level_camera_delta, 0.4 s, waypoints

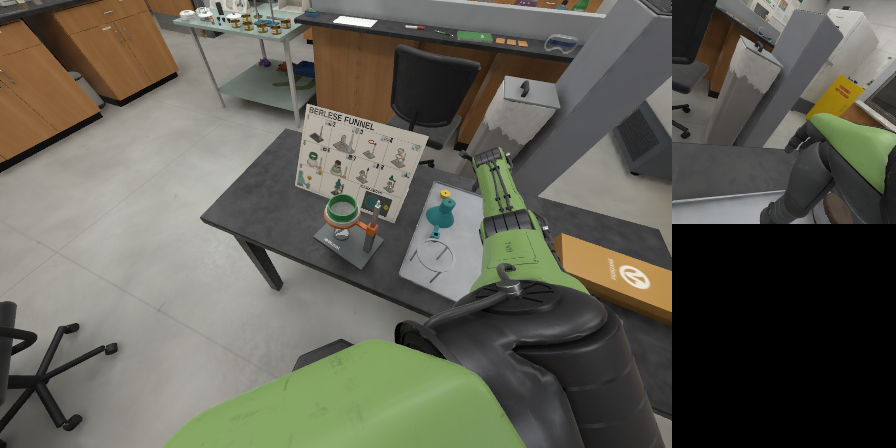R 542 589 586, 16 98 13, 85 -21 49, 53, tips 15 1 125, 15 93 126, 6 44 74, -10 40 66. Base. Camera 667, 0 83 56, 100 0 0

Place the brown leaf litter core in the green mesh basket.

R548498456513554514500t500500500i500500500m500500501r500500500 B500500500
